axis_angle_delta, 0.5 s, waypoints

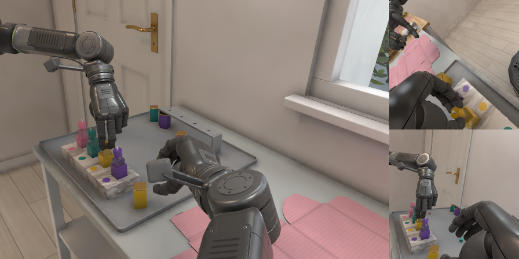R 431 -184 158, -9 71 -70, 66 57 50, 36, tips 15 21 124, 21 72 125, 4 72 125, -12 73 122, -28 75 109. L 459 76 97, 0 0 -100, 27 96 0, 12, tips 15 -33 124, 24 -60 126, 6 -60 125, -11 -43 56, -22 -41 51. Base. Camera 149 -551 472, 62 65 -44, 74 -68 5

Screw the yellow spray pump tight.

right position: 0.0 -0.1 0.0; gripper: 3.7; thumb: 0.0 0.0 0.0; index: 0.0 0.0 0.0; middle: 0.0 0.0 0.0; ring: 0.0 0.0 0.0; little: 0.0 0.0 0.0
left position: 0.1 -0.1 0.0; rotation: 0.00 0.00 -1.00 25.8; gripper: 1.5; thumb: 0.0 0.1 0.0; index: 0.0 -0.2 0.0; middle: 0.0 -0.2 0.0; ring: 0.0 0.0 0.0; little: 0.1 0.1 0.1
base: 0.0 0.0 0.0
